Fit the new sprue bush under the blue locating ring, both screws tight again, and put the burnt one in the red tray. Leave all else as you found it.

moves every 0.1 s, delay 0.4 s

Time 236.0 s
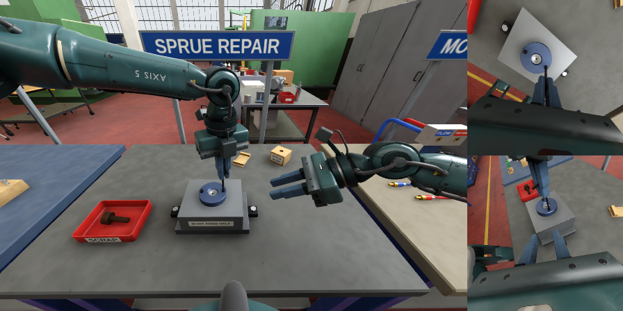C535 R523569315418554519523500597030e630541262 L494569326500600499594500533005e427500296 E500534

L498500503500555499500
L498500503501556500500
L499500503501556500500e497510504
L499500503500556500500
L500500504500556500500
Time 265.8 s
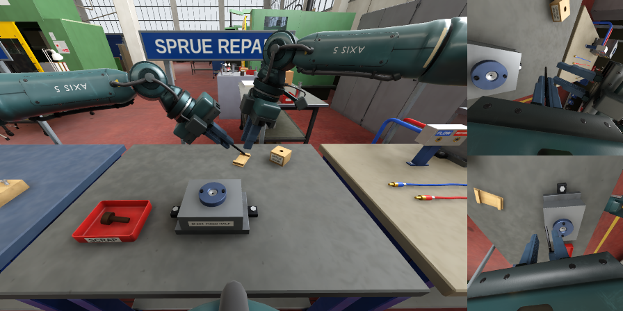C535 R508553342471596504514508401027e583503295 L499552339570570512570429505005e398516290 E500534

R493504499
hold
hold
R500500500
R500500500500500500473
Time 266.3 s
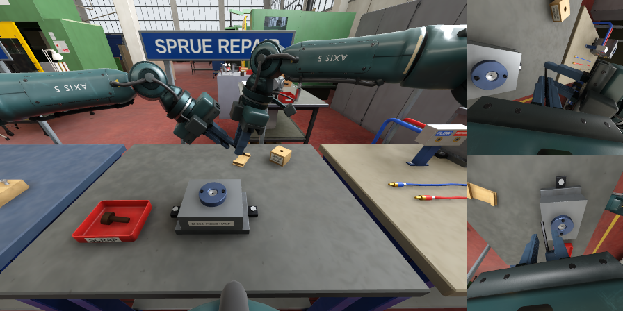C535 R502557341471596503515507401027e579503297 L499552339570570512570429505005e398516290 E500534

hold
hold
hold
hold
hold
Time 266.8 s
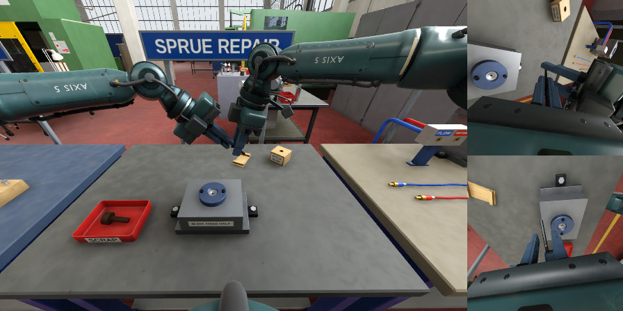C535 R501558341471596503515507401016e579504297 L499552339570570512570429505005e398516290 E500534

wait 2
B500501500
B501505500
B501511500
B502517500
B502522499
B503527499
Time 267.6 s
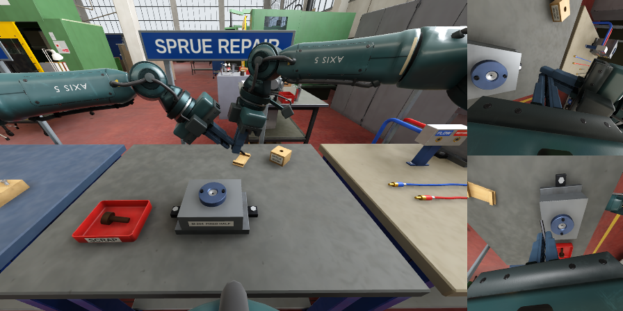C535 R501558341471596503515507401004e578504297 L499552339570570512570429505005e397516290 E500534

B503531499
B503534499
B503536499
B504537499
B504537500
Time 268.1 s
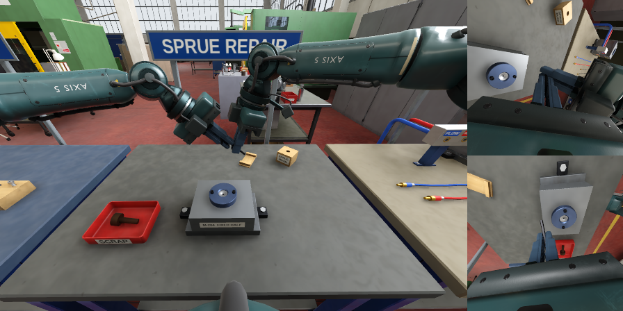C535 R501558341471596503515507401004e577504297 L499552339570570512570429505005e396516290 E500534

B504536500
B503535499
B503533499
B503530499
B503525499
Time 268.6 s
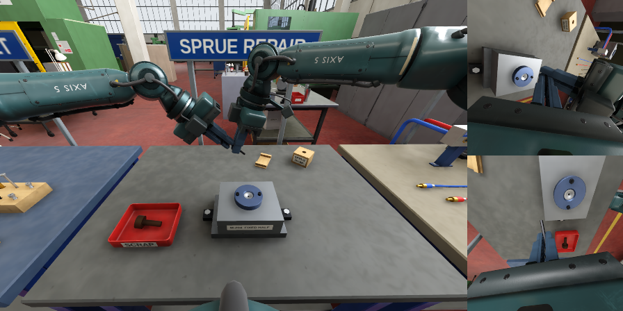C535 R501558341471596503515507401004e577504297 L499552339570570512570429505005e396516290 E500534

B502520499
B501515500
B501509500
hold
hold
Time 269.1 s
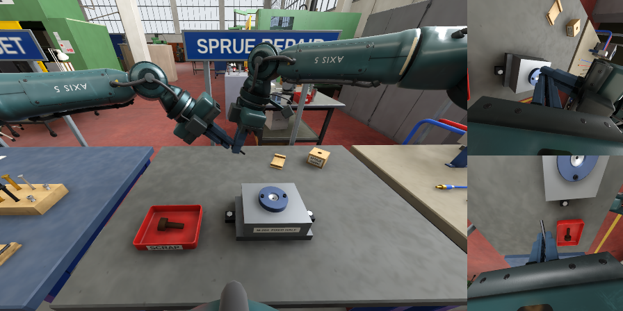C535 R501558341471596503515507401004e578504297 L499552339570570512570429505005e397516290 E500534

hold
hold
hold
hold
L500500500500500500514
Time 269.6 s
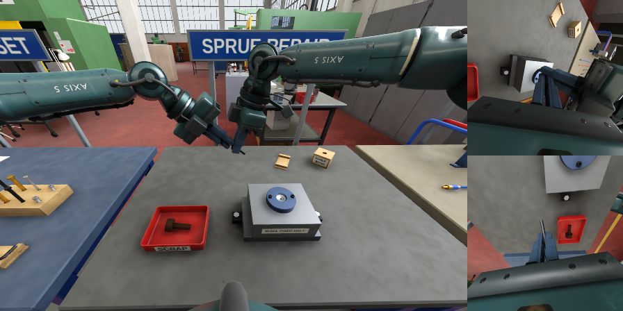C535 R501558341471596503515507401004e579504297 L499552339570570512570429505005e397516290 E500534

hold
hold
hold
hold
L496496499
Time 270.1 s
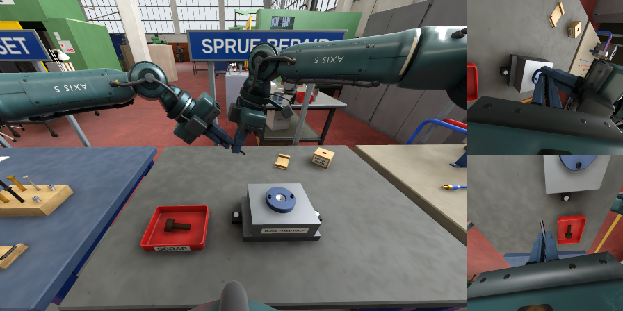C535 R501558341471596503515507401004e579504297 L499552339570570512570429505009e397516290 E500534

L490490498
L482483497
L475478496501500501532
R504504502 L471481495504501503500
R512511504500499499500 L469490496508502505500
R520516510501497497500 L469499497512502507500
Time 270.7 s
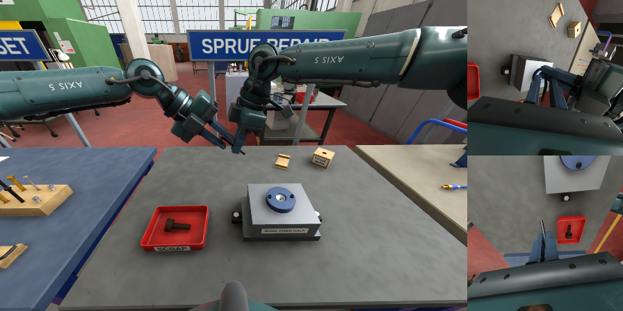C535 R501558341471596503515507401004e579504297 L496549338570570512570429505019e395516288 E500534

R525517516503494495500 L470505498514502508500
R527516523505491493500 L470508498515503509500
R528514528506488491500 L470509499516503510500
R528513531506486489500 L470508499516503510500
R528512532506486489500 L471507498515503509500e484506477
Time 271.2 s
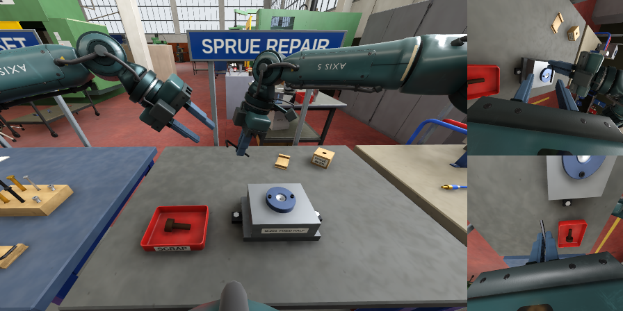C535 R506561343473596503517508402004e581505297 L482543336566573519574433496049e387516280 E500534

R527511532507486489500 L471508498515503509500
R527512532507486489500 L470507498515503509500
R527512532507486489500 L470507498515502509500
R528511532507487490500 L470506498515502509500
R528511532507487490500 L471506498515503509500
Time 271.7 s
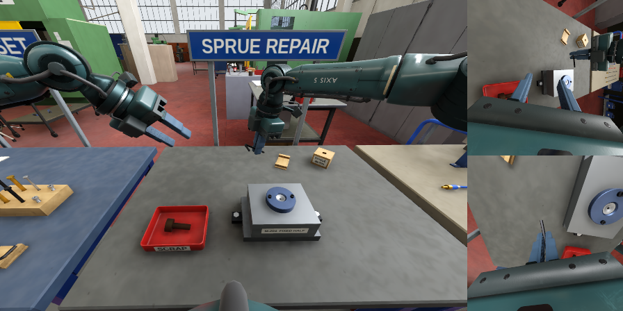C535 R522569359489599509541513410004e579511301 L465548335555575538584452473051e377520266 E500534

R527511532506486489500 L472506498515503509500
R526511533506486489500 L473506499514502508500
R527510533507486489500 L475506499512502508500
R527510532507486490500 L479505499510502507500
R527510532507486490500 L483504498509502506500
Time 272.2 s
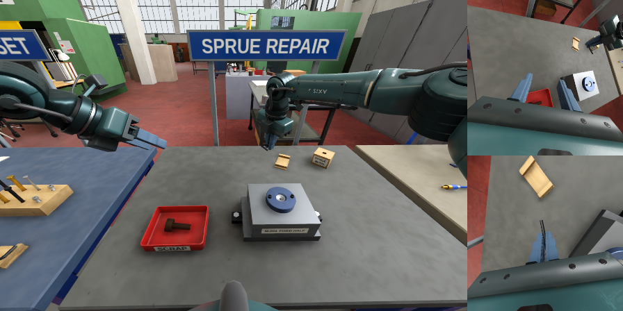C535 R536576375504598520564513425004e576516304 L450551334545569556588476459051e369530253 E500534

R526512532507487490500 L486503499507501504500
R524514530506487490500 L489502499506501503500
R519518524505490492500 L493501500
R513523517504493494500 L497501500501500501500
R507527510503496497500
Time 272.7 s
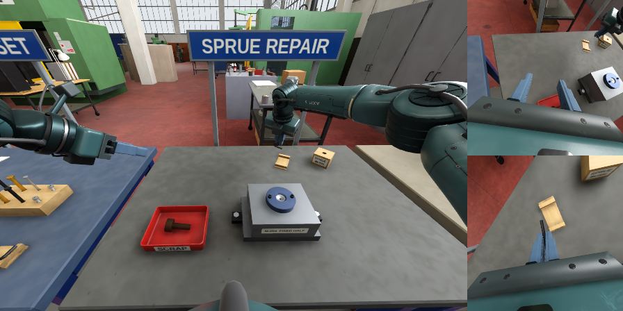C535 R549581391514594532581507442004e573522306 L439554333540563567588495453051e367536244 E500534

R503528504501498499500
R501525501
R499520500
R500513500
hold
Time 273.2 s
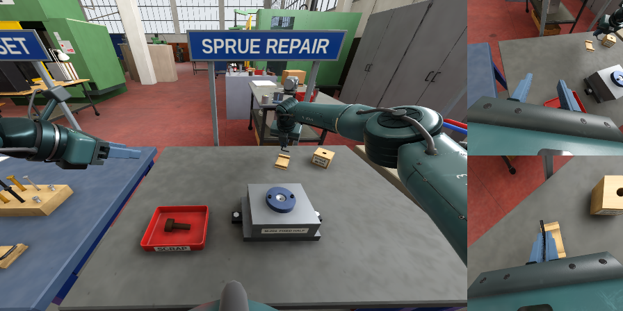C535 R558593402520588542590500457004e570533309 L436554333538560570588500452051e366539240 E500534

hold
hold
R499501500
R498505500500499500500
R497510500
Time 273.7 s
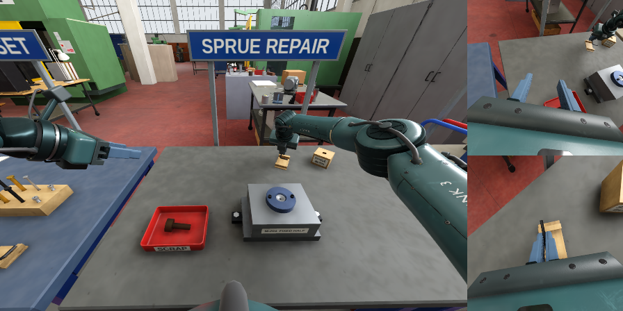C535 R558600402520588542590500457004e570537309 L436554333538560570588500452051e366539240 E500534

R498512501500499499500
R498512501
R498510500
R499508500
hold
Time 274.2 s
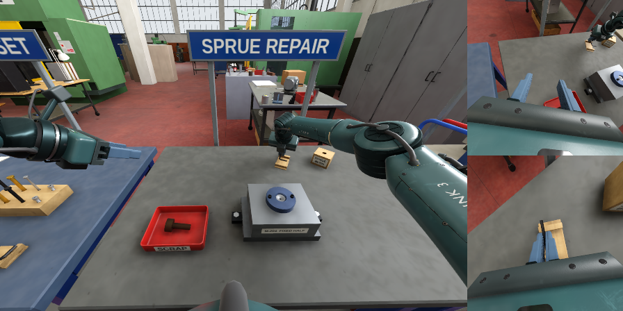C535 R557603403520588542591500458004e569539310 L436554333538560570588500452051e366539241 E500534

hold
hold
hold
hold
R500500500500500500521
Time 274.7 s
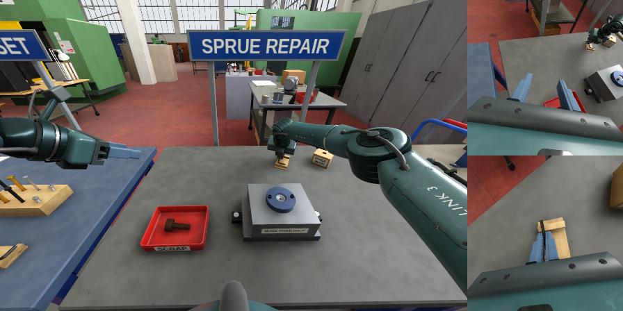C535 R557607403520588542591500458004e568541310 L436554333538560570588500452051e366539240 E500534

R500499500
R499492499
R498483497
R498472495
R497465492500499500524
R499461487501497500500e519465492
R500462482503495500500
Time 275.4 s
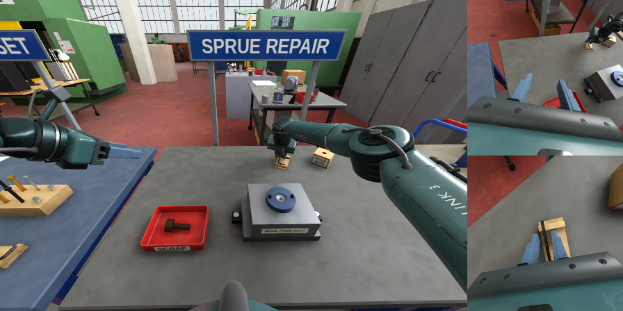C535 R556604402520588543591499458025e568540310 L436554333538560570588500452051e366539240 E500534

R504468475505491500500
R505474468506488500500e549473474
R507479463506485500500e554483470
R506480461507484501500
R506481461507484501500
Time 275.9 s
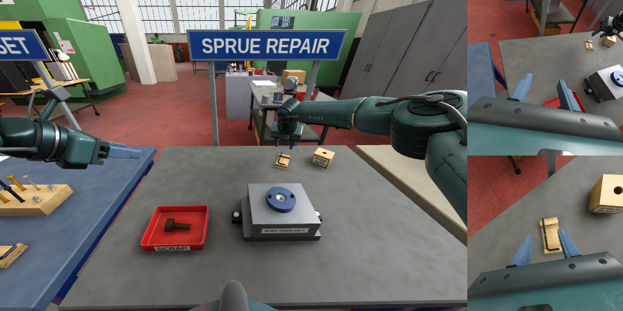C535 R556585394517586548594501465049e581521304 L436554333538560570588500452051e366539241 E500534

R506481460507483500500
R506481460507483500500
R507482460508484501500
R506482461508484501500e539517457
R507481460507484500500e536522456
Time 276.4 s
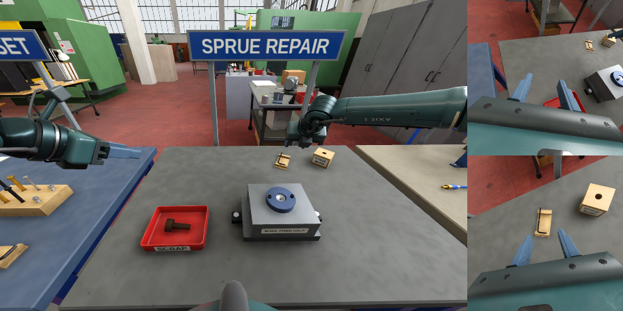C535 R559574374501579561600504493049e607514286 L436554333539560570588500452051e366539240 E500534

R507481461507484500500e531522454
R506481461507484500500
R505484464506485500500
R505485469506487500500
R505488473505489500500
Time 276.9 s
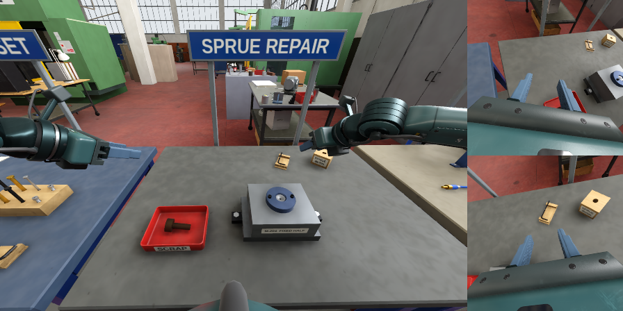C535 R562564353481569570597504522049e627522263 L436554333539560570588500452051e366539240 E500534

R504489477504491500500
R503492482503493500500
R502494487502494500500
R501497493
hold
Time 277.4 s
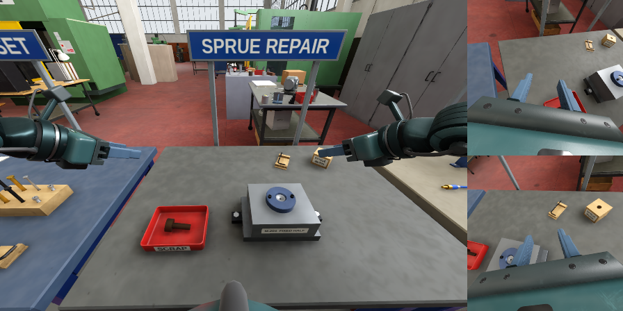C535 R565556337466561571590500543049e634535244 L436554333538560570588500452051e366539241 E500534

L500500500
hold
hold
R500500500
hold
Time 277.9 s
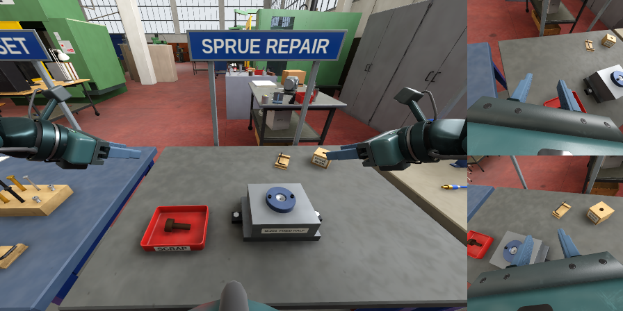C535 R565554333462560571588499548049e635538240 L436554333538560570588500452051e366539240 E500534

hold
hold
hold
hold
hold
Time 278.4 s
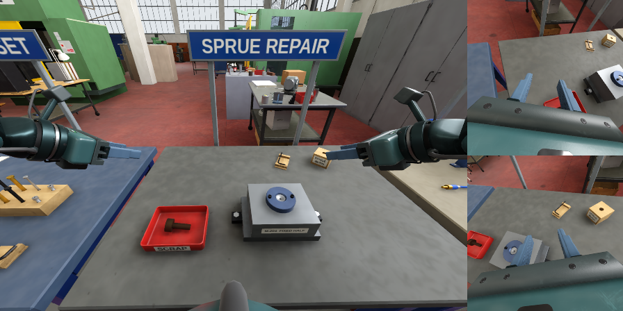C535 R565554333462560571588499548049e635538240 L436554333538560570588500452051e366539241 E500534

done
